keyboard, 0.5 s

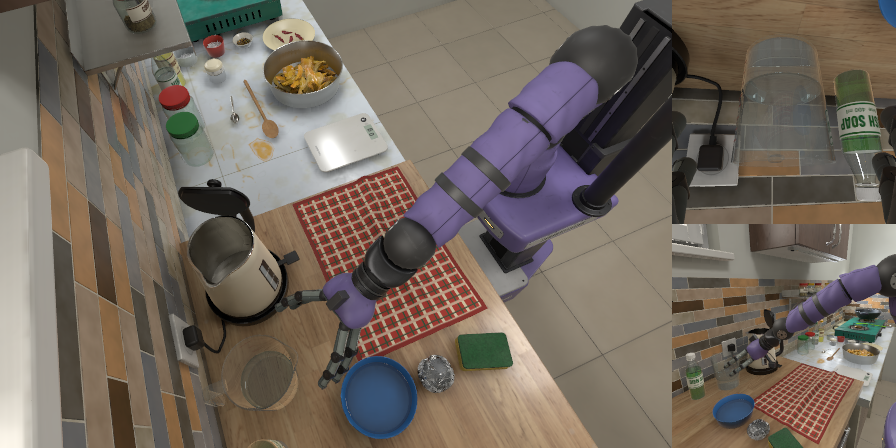R -77 684 158, -65 64 -41, 53 0 -85, 126, tips 19 -74 147, 18 74 147, -18 74 147, -18 -74 146. Camera 825, -4 87 49, 100 4 0

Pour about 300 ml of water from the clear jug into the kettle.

> a56 f23 s33
